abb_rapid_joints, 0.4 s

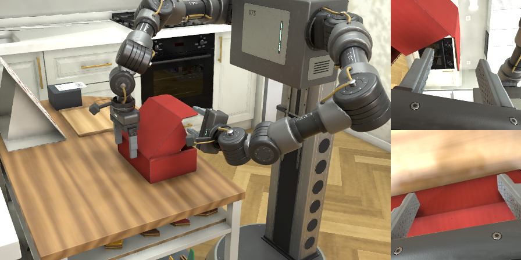R joints 97 -8 -129 55 -60 28 -19, 626 -40 68, 0 0 -100, -4 -100 0, 101. L joints 77 50 -114 102 14 43 -39, 480 115 177, -8 -100 -4, -29 -1 96, 55. Torso joints 780. Base. Camera 1123 1066 657, -51 -76 -41, -83 56 1
T_ROB_R: MoveAbsJ [97.4,-8.3,-128.9,54.7,-59.6,28.2,-19.4], vmax, fine, tool0;
T_ROB_R: g_MoveTo 101.2;
T_ROB_L: MoveAbsJ [77.1,50.1,-113.8,101.8,14.3,42.8,-39.5], vmax, fine, tool0;
T_ROB_L: g_MoveTo 55.1;
Set_torso [780.4];
Set_base [0.0,0.0,0.0];

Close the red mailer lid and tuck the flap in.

T_ROB_R: MoveAbsJ [97.3,-8.2,-128.9,54.7,-59.5,28.2,-19.5], vmax, fine, tool0;
T_ROB_L: MoveAbsJ [82.0,48.0,-116.9,99.6,12.5,44.4,-56.1], vmax, fine, tool0;
T_ROB_L: g_MoveTo 68.1;
